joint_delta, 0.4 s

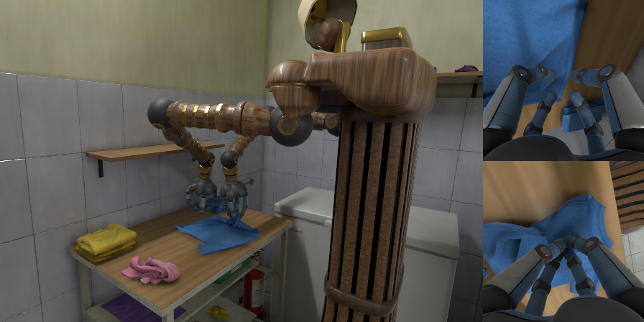R joints 22 95 -119 119 84 -72 -16, 489 -56 97, -5 -16 -99, -39 91 -13, 0, tips 0 -6 181, 13 1 180, -2 12 182, -14 4 182. L joints 17 95 -121 98 75 -49 -46, 701 -37 90, 24 -13 -96, 69 72 8, 42, tips 0 31 179, 30 0 179, 0 -31 179, -30 0 179. Torso joints 381. Base. Camera -274 994 592, 57 -80 -17, -81 -58 3

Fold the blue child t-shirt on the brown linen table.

R424486479463483466643500t500513493i483499490m501481489r519496489 L498507497502505504501501t500500500i500500500m500500500r499500500 T497 B500500500
